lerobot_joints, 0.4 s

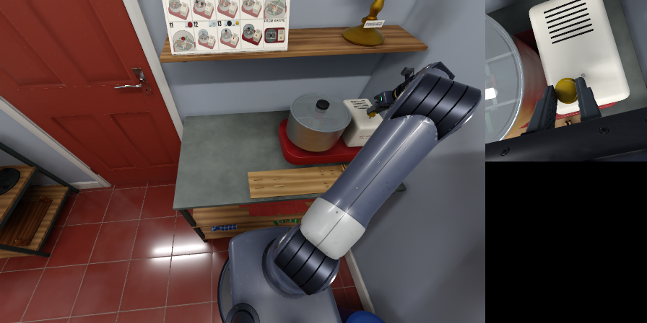R joints 49 53 47 23 63 125, 555 -450 270, 45 0 -89, -2 -100 -2, 26. Torso joints 539. Base. Camera 13 144 773, 57 -6 -82, -11 -99 0
{"j1.pos": 48.9, "j2.pos": 52.8, "j3.pos": 47.2, "j4.pos": 22.6, "j5.pos": 63.5, "j6.pos": 125.4, "grip.pos": 24, "t1.pos": 538.6, "forward.pos": 0.0, "left.pos": 0.0, "turn_left.pos": 0.0}

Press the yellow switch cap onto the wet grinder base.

{"j1.pos": 48.8, "j2.pos": 54.5, "j3.pos": 45.3, "j4.pos": 22.6, "j5.pos": 63.4, "j6.pos": 125.6, "grip.pos": 13, "t1.pos": 538.6, "forward.pos": 0.0, "left.pos": 0.0, "turn_left.pos": 0.0}
